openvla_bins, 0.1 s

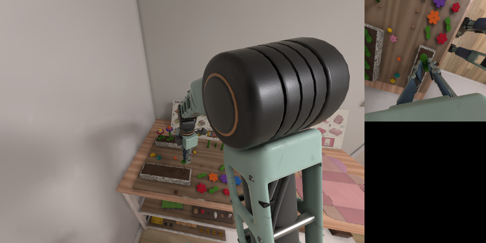R 22 192 633, 1 82 57, 46 51 -73, 17. Base. Camera 720, 0 -82 -58

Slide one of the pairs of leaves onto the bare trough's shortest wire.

111 129 131 128 130 128 24 128 128 128
